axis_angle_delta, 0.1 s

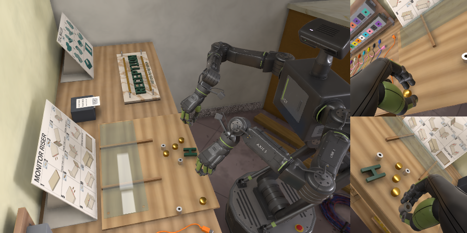R 516 -102 95, 0 1 -100, 94 34 0, 12, tips 14 32 124, 25 57 126, 6 60 125, -10 42 56, -22 42 51. L 532 198 112, 0 0 -100, -97 -24 0, 18, tips 15 -30 124, 23 -63 126, 7 -63 125, -10 -40 66, -22 -39 59. Base. Camera 809 868 984, -17 -74 -65, -98 21 1

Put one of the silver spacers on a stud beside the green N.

right position: 0.0 0.2 0.0; rotation: -0.98 0.17 -0.08 0.1; gripper: 0.0; thumb: 0.2 1.2 -0.3; index: -0.2 -0.8 -0.3; middle: 0.0 -0.6 -0.3; ring: 0.0 0.1 0.0; little: 0.0 0.0 0.0
left position: 0.0 0.2 -0.1; rotation: -0.95 0.32 -0.01 0.1; gripper: 1.8; thumb: 0.0 0.0 0.0; index: 0.0 0.0 0.0; middle: 0.0 0.0 0.0; ring: 0.0 0.0 0.0; little: 0.1 0.0 -0.1
base: 0.5 -1.1 0.0
